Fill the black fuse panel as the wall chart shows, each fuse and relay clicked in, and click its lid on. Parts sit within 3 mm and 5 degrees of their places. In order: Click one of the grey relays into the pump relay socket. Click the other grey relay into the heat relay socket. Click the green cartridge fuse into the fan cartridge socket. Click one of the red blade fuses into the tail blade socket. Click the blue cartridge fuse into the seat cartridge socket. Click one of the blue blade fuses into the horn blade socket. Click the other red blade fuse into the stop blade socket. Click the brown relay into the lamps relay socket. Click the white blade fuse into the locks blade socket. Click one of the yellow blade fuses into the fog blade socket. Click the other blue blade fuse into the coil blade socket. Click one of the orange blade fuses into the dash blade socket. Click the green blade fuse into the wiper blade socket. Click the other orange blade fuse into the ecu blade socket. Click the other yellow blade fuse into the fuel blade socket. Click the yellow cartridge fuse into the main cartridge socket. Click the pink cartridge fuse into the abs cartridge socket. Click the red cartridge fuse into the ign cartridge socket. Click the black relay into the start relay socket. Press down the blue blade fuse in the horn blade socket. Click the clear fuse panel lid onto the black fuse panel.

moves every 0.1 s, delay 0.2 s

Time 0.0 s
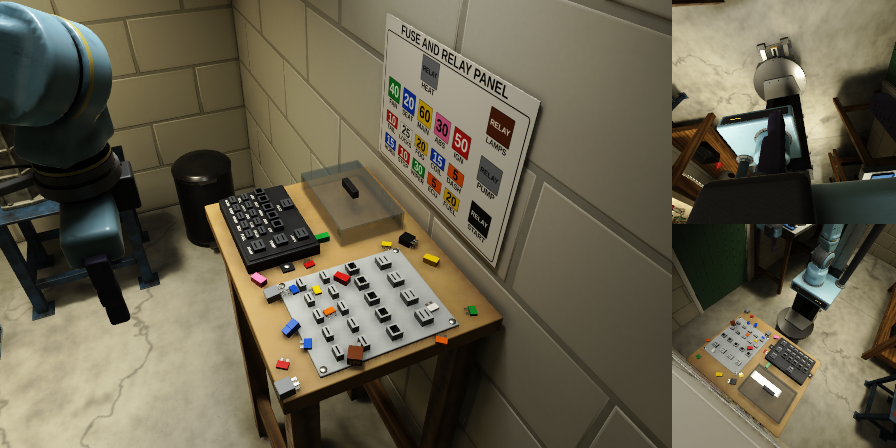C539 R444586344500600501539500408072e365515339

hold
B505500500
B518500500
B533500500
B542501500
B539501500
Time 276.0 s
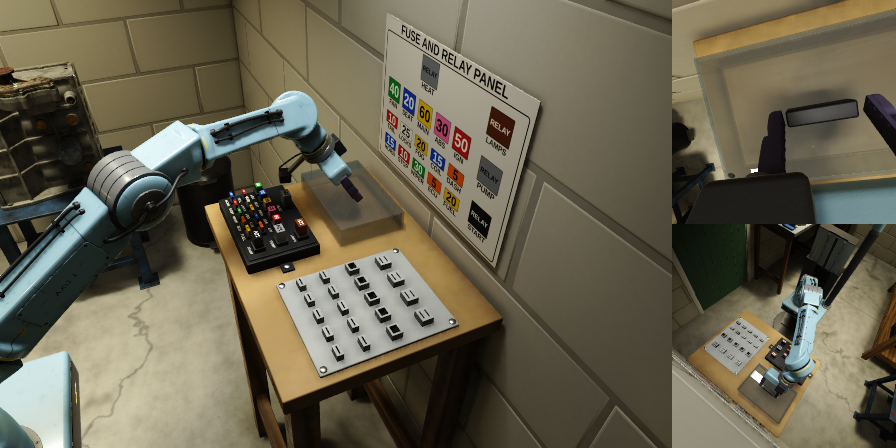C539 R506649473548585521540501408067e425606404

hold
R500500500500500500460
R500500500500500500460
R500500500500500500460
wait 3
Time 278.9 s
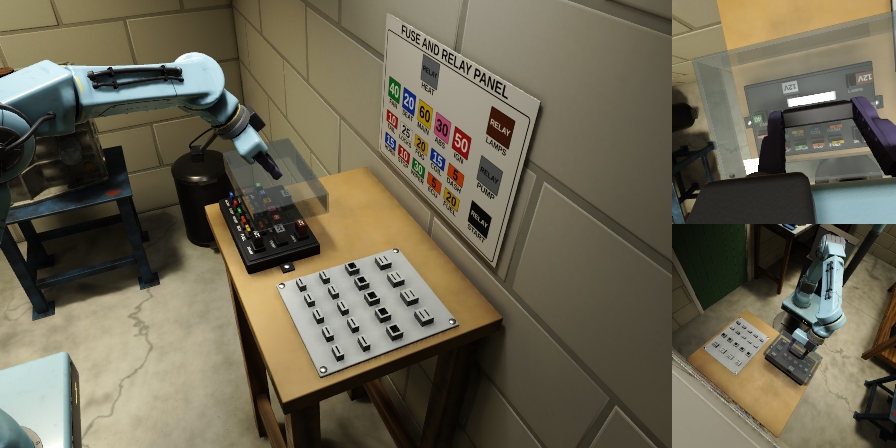C539 R469626457548585522540501409055e396570381

hold
hold
hold
R500506500
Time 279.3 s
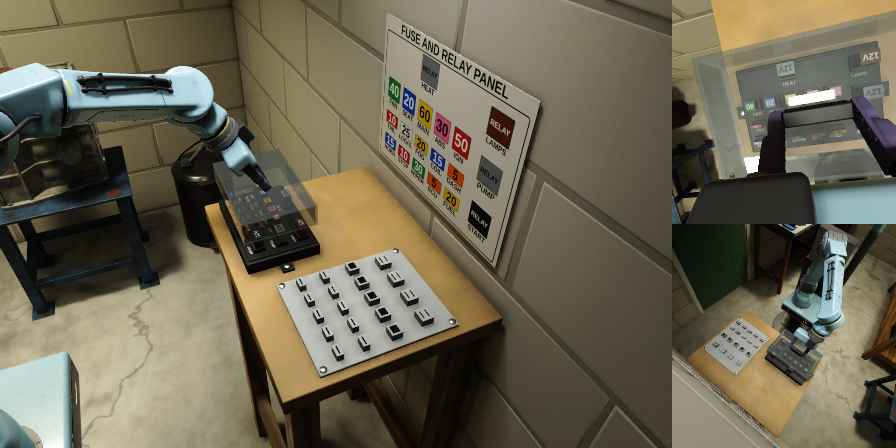C539 R464631455548585522541501409055e393568380

R500513500
R500518500500500499500
R500518500
R500515500
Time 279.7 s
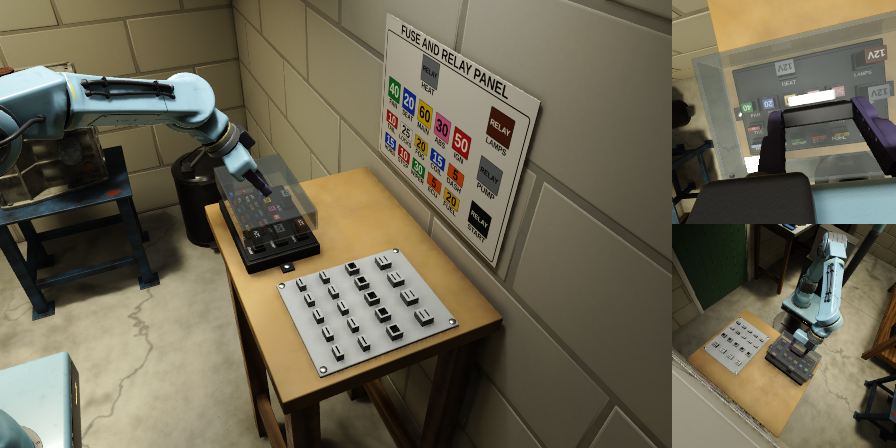C539 R464635455548585522541501409055e393569380

R500512500
R499508500
R500506500
R500505500
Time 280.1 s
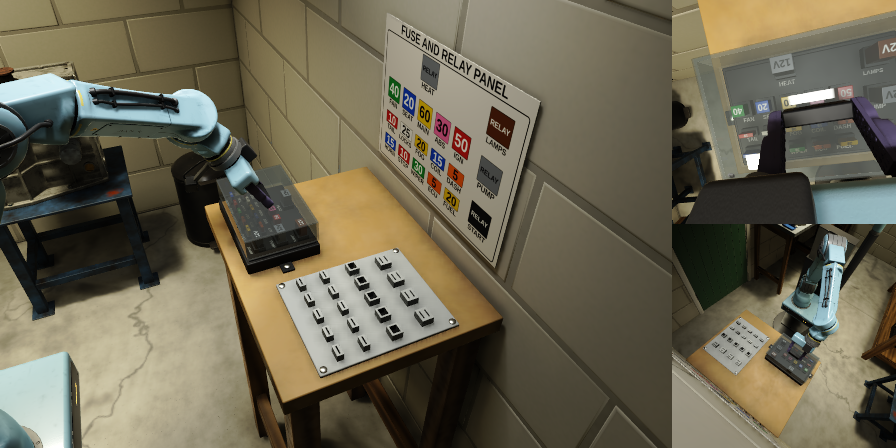C539 R464641455549585522540500409055e394570382

R500505500
R500504500
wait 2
R500507500
R500511500
R500515500
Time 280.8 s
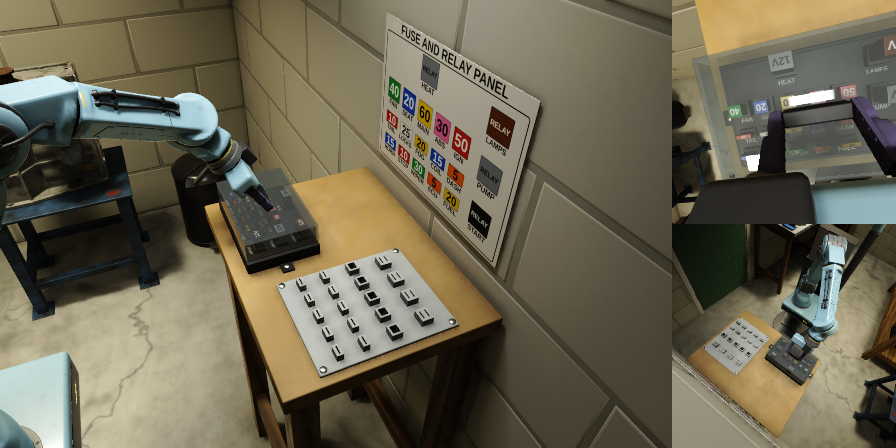C539 R464642455548585522541500409055e394570382

R501519500
R501519500
R500518500
R500513500
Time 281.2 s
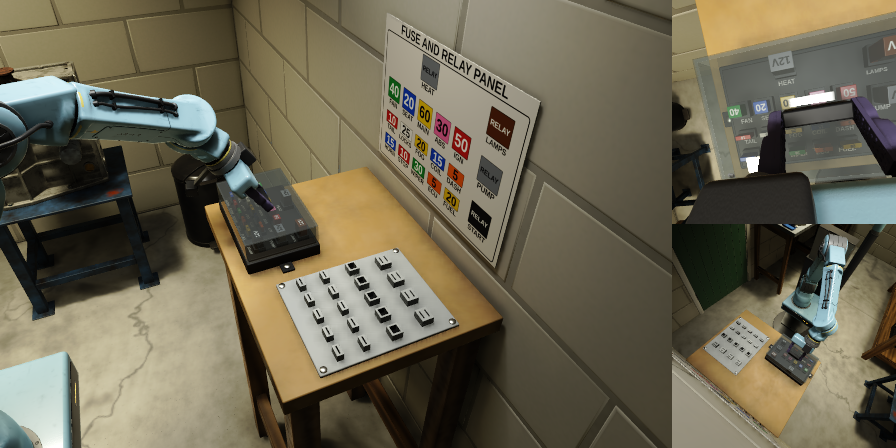C539 R464643455550584522541500409055e394570383

R500508500
R500504500
R500501500
hold
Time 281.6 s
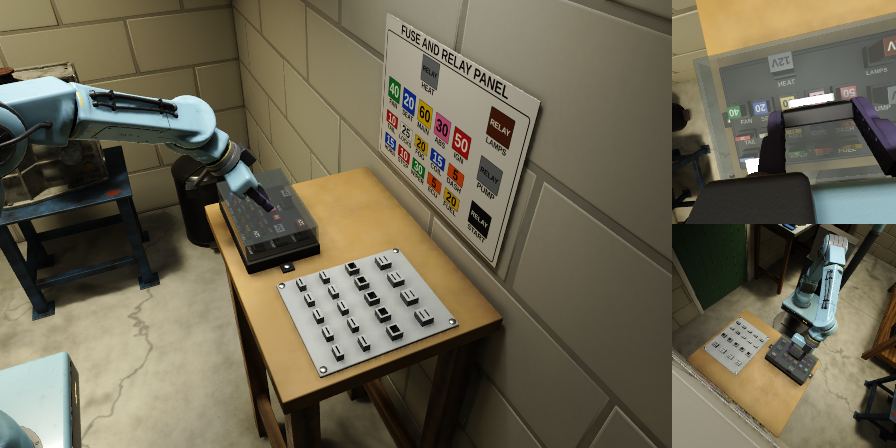C539 R464643455550583522541500409055e393570383

hold
R500501500500500502512
hold
hold
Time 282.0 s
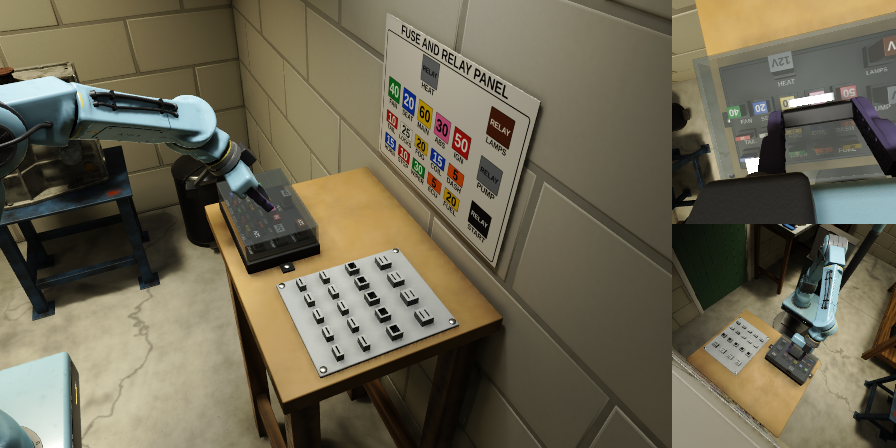C539 R464643455550584522541500409055e394570382

hold
R500499500
R500493501500500499500
R498485502500500498505
